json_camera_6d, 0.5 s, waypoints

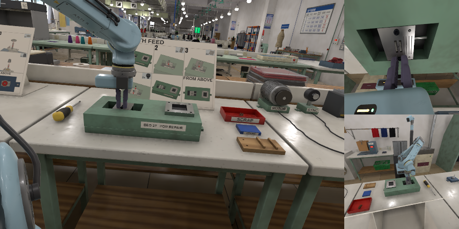R -152 -33 658, -9 93 36, 99 4 15, 7. Base. Camera 298, 8 -93 -36
{"arm": {"position": [-0.152, -0.033, 0.658], "rotation": [-0.125, -0.368, 0.922, 0.988, 0.041, 0.151], "gripper": 0.007}, "base": [0.000, 0.000, 0.000]}

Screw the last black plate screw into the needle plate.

{"arm": {"position": [-0.153, -0.031, 0.655], "rotation": [0.592, -0.239, 0.770, 0.801, 0.281, -0.529], "gripper": 0.000}, "base": [0.000, 0.001, 0.000]}
